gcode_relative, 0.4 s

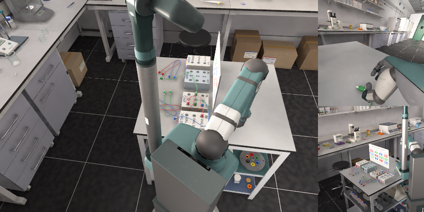R 576 75 59, 34 48 -81, 84 -54 4, 13, tips 17 27 106, 17 67 108, 6 43 74. Base. Camera -366 -159 1173, 46 45 -76, 66 -75 -5

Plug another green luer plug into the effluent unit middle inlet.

G91 G1 X-0.4 Y-0.3 Z-20.6 A2.3 B0.5 C-1.7 S12.9
